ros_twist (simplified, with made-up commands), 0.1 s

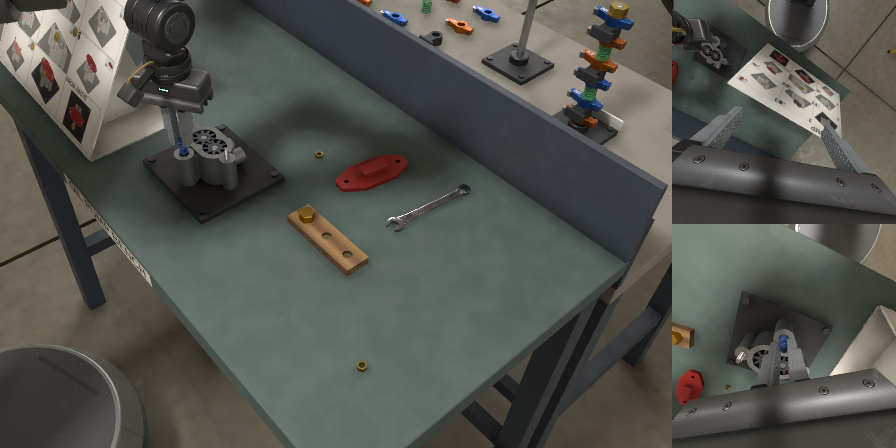R 371 -296 105, 0 0 -100, -25 97 0, 12. L 457 -8 447, 0 0 -100, 0 100 0, 110. Base. Camera -260 -934 803, 61 34 -72, 50 -86 2

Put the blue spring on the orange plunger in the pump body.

right_twist: {linear: {x: 0.000, y: -0.001, z: -0.034}, angular: {x: 0.00, y: 0.00, z: 0.00}}
right_gripper: {position: 0.008}
left_twist: {linear: {x: 0.000, y: 0.000, z: 0.000}, angular: {x: 0.00, y: 0.00, z: 0.00}}
left_gripper: {position: 0.110}
cmd_vel: {linear: {x: 0.000, y: 0.000}, angular: {z: 0.00}}
